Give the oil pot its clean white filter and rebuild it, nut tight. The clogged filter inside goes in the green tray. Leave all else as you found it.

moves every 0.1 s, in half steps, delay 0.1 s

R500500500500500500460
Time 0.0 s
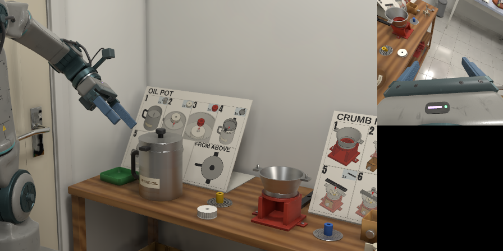C514 R463585589567564462478468408110e400518531

R502500504508506497460
R502502510522514490460
R502502518542526484486
R504502525561538477500
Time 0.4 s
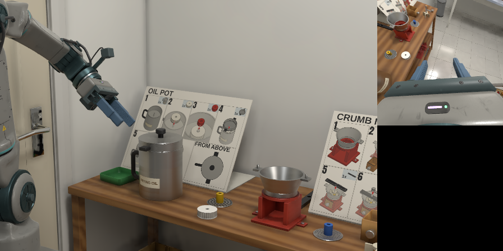C514 R463585591567565465467484407060e400518531

R504502531571546475500
R505504534575550476500
R505504534578552479500
R505502534578554482500
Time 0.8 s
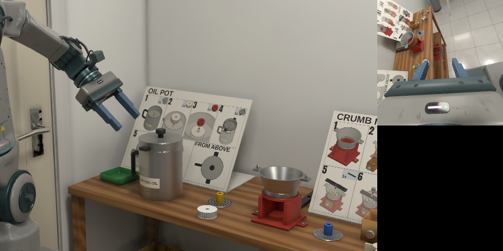C514 R464586599568570479437543436060e398519530

R505502534578554484500
R503502535579554487500
R505502534579556490500
R505502534579556493500
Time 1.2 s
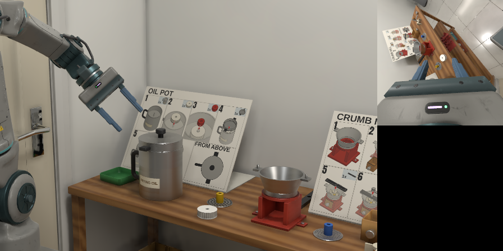C514 R465586606568573492427568497060e397519530

R505502534578556497500
R503502532578556500500
R503502532578556503500
R505502534575556506500
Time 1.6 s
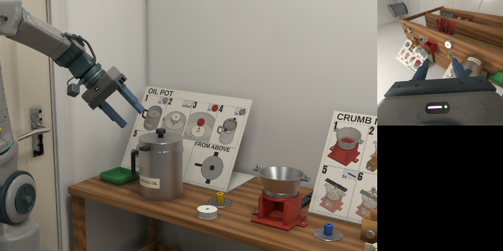C514 R466587613567574505438551560060e395519530

R503502535576558509500
R503502535576558512500
R503502532577558516500
R503500532575556519500
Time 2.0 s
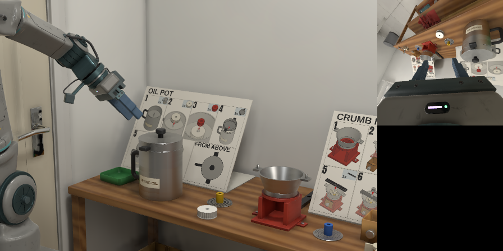C514 R467587620564575518470503595060e394519531

R503500532575556521500
R502502534573556523500
R502502534572556527500
R502502534571556532500
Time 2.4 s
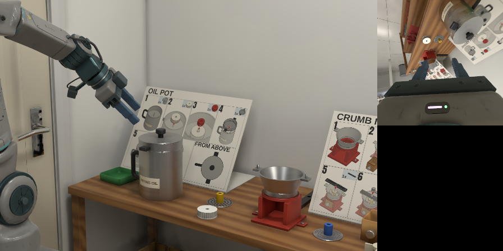C514 R467588627560574531513452587060e393519533

R505500534571556534500
R503500532570556536500e505498507
R502500534567556539500
R502502534566554543500
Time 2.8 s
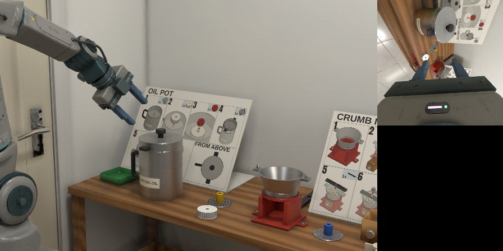C514 R467588634555572543558430542060e393518535

R502504534563552546500
R502504531562552550500
R502508531560552553500
R500514533560550553500
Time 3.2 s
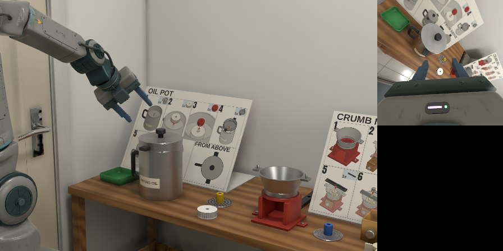C514 R468589641547570554587452486060e395518538

R500524535560550553500e506500529
R502536534560550553500e508500536
R506552527548542543500e522500536
R504564517530526527500
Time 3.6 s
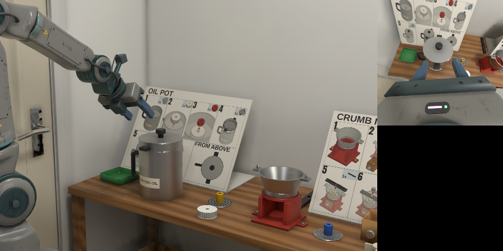C514 R468598647544564564585495447060e397518545

R499554507515512513500
R497526503
hold
R501500499
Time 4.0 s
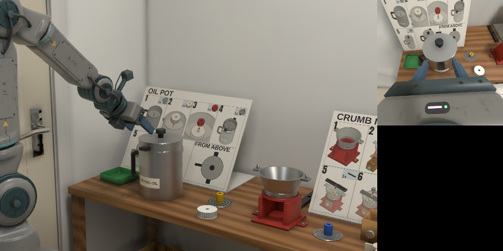C514 R468603647543563565583500445060e401518547

hold
hold
hold
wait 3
R502528504500500500484
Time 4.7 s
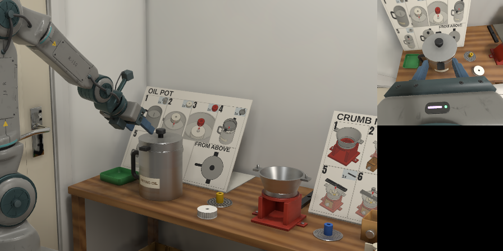C514 R468603647543563565583500445060e402518547

R505556507
R508568510
R505556510500498500500
R503544508
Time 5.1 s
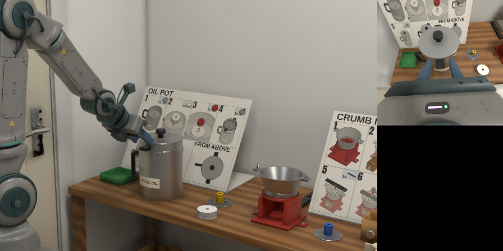C514 R469616649543563565584500445044e409518555

R506532508
R506518505
hold
R500500500
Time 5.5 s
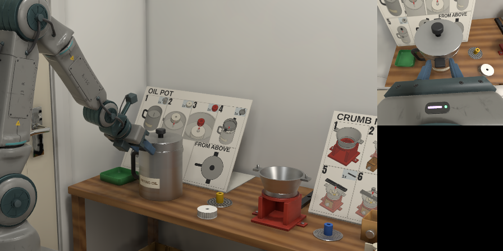C514 R470619650543563565584500445044e413519558

R500500500500500500460
R500500500500500500460
R500500500500500500460
R500498500500500500490
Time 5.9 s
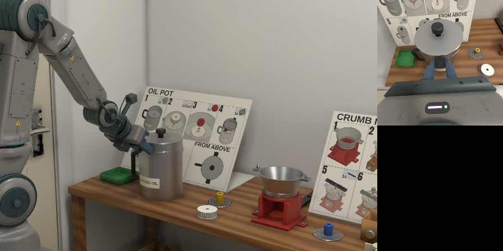C514 R470620650543563565584500445025e413519558

R500498500500500500490
R500498500500500500490
hold
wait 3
R500484500
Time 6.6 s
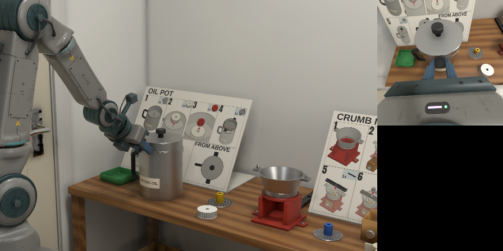C514 R470619650543563565584500445025e413519558

R500470500
R506462500500502500500
R511466499500506500500
R516468501501506499500
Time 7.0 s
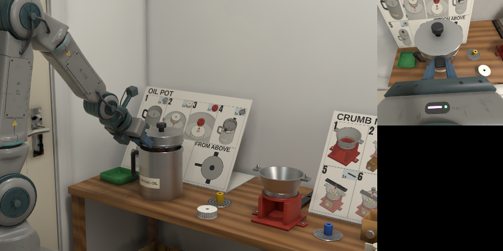C514 R471613650543564564583500444025e410519555

R515470498503506500500
R517470499503506500500
R518472500501508499500
R528482501500512500500
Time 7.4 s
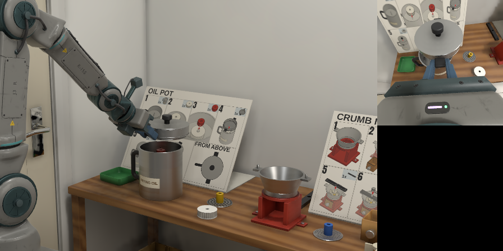C514 R475607650546563563580500440025e408518553

R538492499500516500500
R544498499499518501500
R544496499497518500500
R544496499497518500500
